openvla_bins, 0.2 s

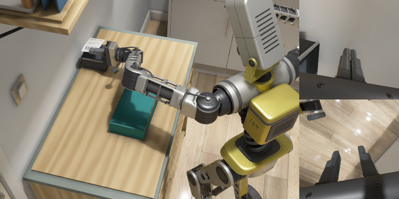R 465 -253 1877, 0 63 78, -51 -67 54, 34. L -261 -221 1844, -97 -15 21, -7 -64 -76, 0. Base. Camera 1452, 0 -63 -78

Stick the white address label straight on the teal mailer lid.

128 128 128 128 128 128 79 128 128 128 128 128 128 8 128 128 128
